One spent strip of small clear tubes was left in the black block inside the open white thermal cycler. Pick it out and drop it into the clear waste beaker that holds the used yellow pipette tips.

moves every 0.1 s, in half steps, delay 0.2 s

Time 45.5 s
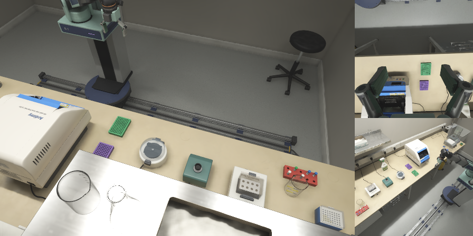C552 R419675522500600500595500469096e406628541

hold
R494504494
R485508484
R465518465496500498500
R449526447492500495500
R431536430483500492500
R419542416474500489500
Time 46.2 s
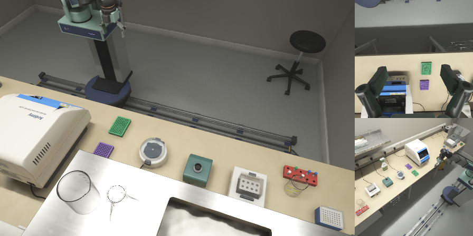C552 R417676520500600499595499469096e404629539

R413544411464500488500
R411544410457500490500
R413542411453502494500
R416540414451502501500
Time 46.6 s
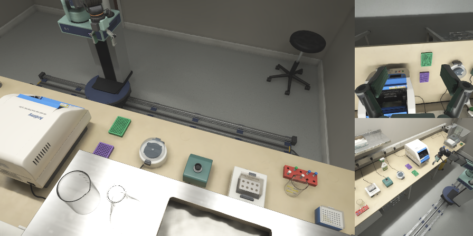C552 R405682508506599488595490469096e391636535

R416538414451504506500
R416538414451504513500
R412540412454506518500
R408540410460506523500
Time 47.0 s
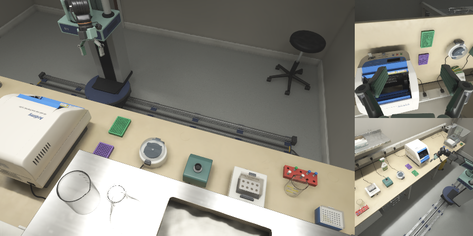C552 R392689494507593463594481472096e378645536

R404542407469508525500
R403544406480508527500
R403546406490508525500
R406548406499508524500
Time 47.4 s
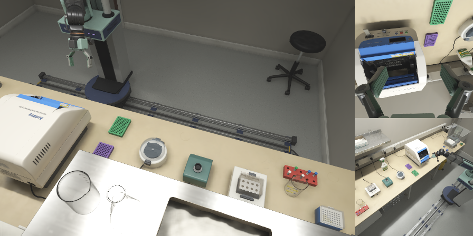C552 R377695479496582443595485473096e371656534

R409546411502506518500
R417544420503504512500
R431536435
R450528452
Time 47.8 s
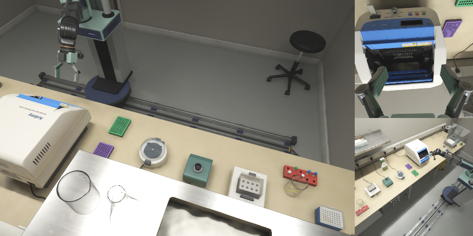C552 R362703464483579441595497469096e364663521

R468518469
hold
hold
hold
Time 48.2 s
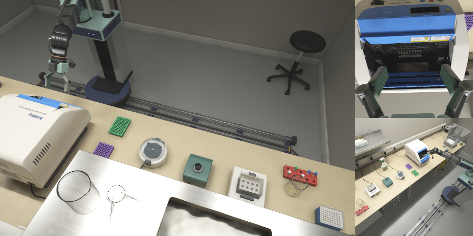C552 R352708455481579442595500469096e357668512

hold
R495506489497500502500
R488516474495500503500
R479528454492500503500
